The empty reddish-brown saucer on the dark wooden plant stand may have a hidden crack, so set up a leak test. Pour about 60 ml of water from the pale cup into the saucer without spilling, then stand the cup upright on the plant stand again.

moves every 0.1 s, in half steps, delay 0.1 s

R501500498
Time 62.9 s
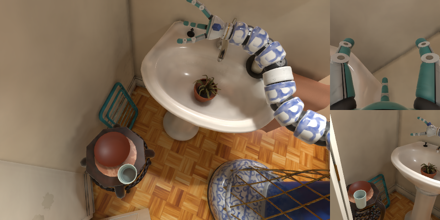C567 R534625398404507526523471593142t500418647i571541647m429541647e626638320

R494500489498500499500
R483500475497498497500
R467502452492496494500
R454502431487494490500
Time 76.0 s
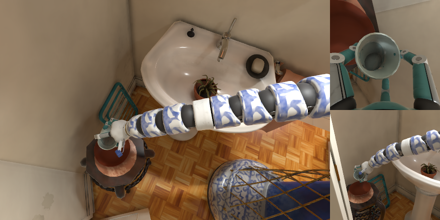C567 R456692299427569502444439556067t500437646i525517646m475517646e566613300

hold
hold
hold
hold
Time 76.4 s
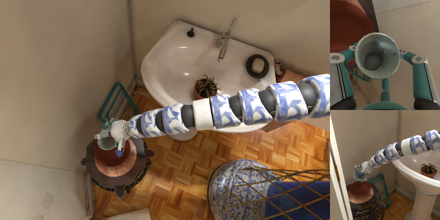C567 R456692299427569502444439556067t500437646i525517646m475516646e566613300

hold
hold
hold
Rt500523500i490483494m512483493
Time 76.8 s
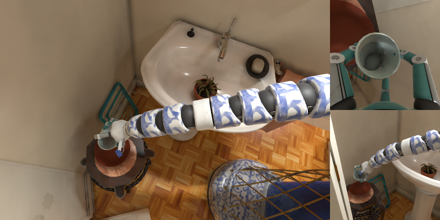C567 R456692299427569502444439556067t500437646i525517646m475516646e566613300

hold
hold
hold
hold
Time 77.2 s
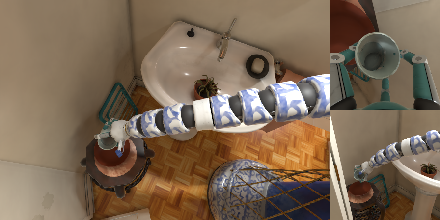C567 R456692299427569502444439556067t500436646i525516646m475516646e566613300

hold
hold
hold
hold
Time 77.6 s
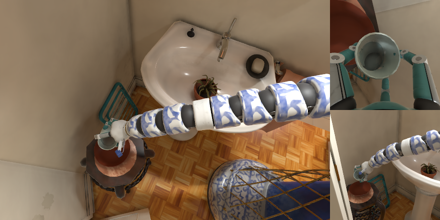C567 R456692299427569502444439556067t500436646i525516646m475516646e566613300

R500506496511500500500
R499514493522502501500
R501520487530502502500
R507524485532502506500
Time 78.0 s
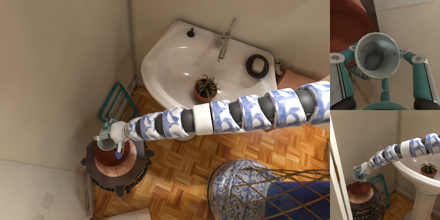C567 R455693299427568506444436552067t500436646i526516646m475516646e566615297

R507518484535502509500i490483494m511483493e530568417
R509512480536502512500e528558423
R509506480534502511500
R506502481528500510500
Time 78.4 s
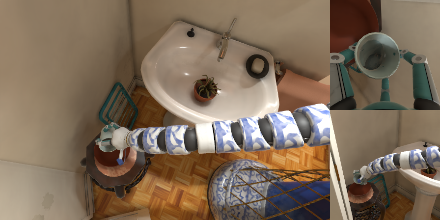C567 R456696296424562521448423537067t500436646i526516646m475516646e571628281

R507500485523500508500
R505500489519500506500
R504500491515502505500
R504500491514502504500
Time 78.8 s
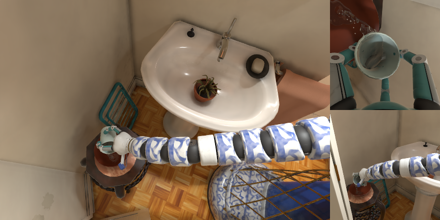C567 R456696295422556527451417527067t500436646i526516646m475516646e573631275

R504502491512502503500
R505502494510500502500
R502500495507500503500
R502498496505500502500
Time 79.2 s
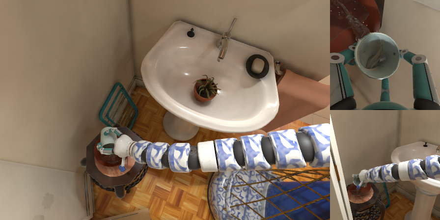C567 R457697294421553531452415523067t500436646i526516646m475516646e573632272

hold
hold
R501498498502500501500
hold
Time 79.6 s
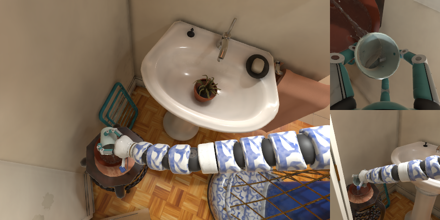C567 R457697293421552532453415522067t500436646i526516646m475516646e573632270

hold
hold
R500498504496500498500
R499496508486500496500
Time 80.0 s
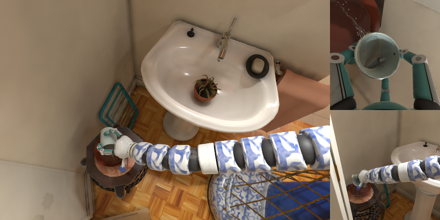C567 R457697293421552532453414521067t500436646i526516646m475516646e573632270

R498494514479502493500
R497492516469500491500e496490549
R497492521463500490500
R495486520458498490500
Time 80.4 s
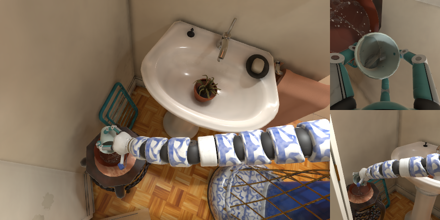C567 R456696296424560524449421535067t500436646i526516646m475516646e573630277

R494480524457498489500e485466579
R493480521457498487500e477458575
R493478521457498487500
R494484517463498490500
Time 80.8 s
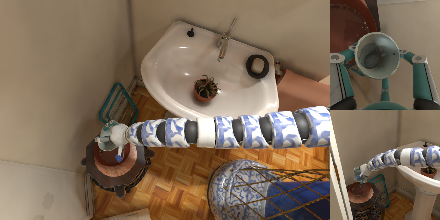C567 R455693299427568509445434551067t500436646i526516646m475516646e571626287

R496486514471498491500
R501494507483498494500
hold
R504500502496500498500
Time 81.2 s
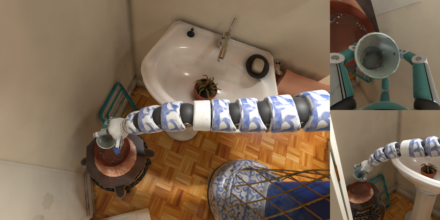C567 R455692301430572498442445560067t500436646i526516646m475516646e567619297

hold
hold
hold
hold
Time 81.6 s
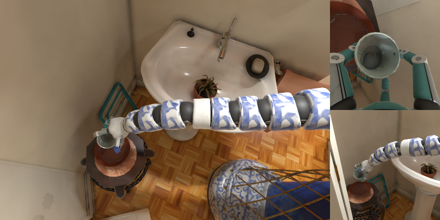C567 R455692301430572497442446561067t500436646i526516646m475516646e566618299

R501498498
hold
hold
hold
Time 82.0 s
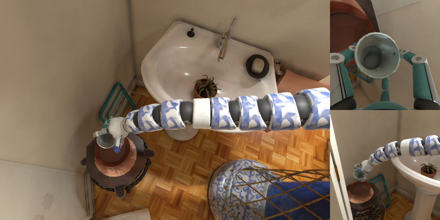C567 R455691301430572497442446560067t500436646i526516646m475516646e566618299

R506498492497504503500
R513496486491510505500
R522494475486518507500
R531496466481524509500
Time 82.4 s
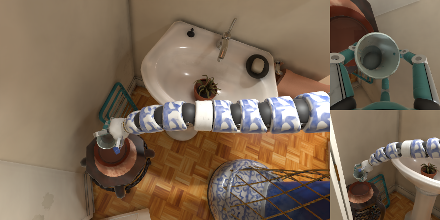C567 R456691300429571497444447564067t500436646i526516646m475516646e568620297

R533494460477530512500
R536494459477532512500
R537496455476532509500
R538496454476530509500
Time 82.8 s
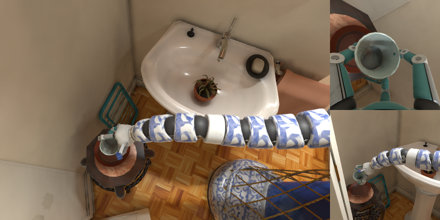C567 R462689292425567501461455581067t500436646i526516646m475516646e580633286

R539498452475530506500
R541500448474530504500
R542504446473530501500
R542506444471530500500
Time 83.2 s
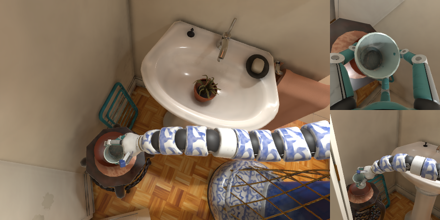C567 R469689284424565504477468592067t500436646i526516646m475516646e589639276

R544510441472528499500
R545518435470524498500
R545542435469520495500
R541562442472514494500
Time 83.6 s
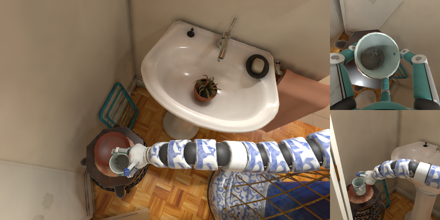C567 R475691274425566504490483598067t500436646i526516646m475516646e594641270

R530570457480508495500
R519570471488504497500
R510558487
R504544495496500498500
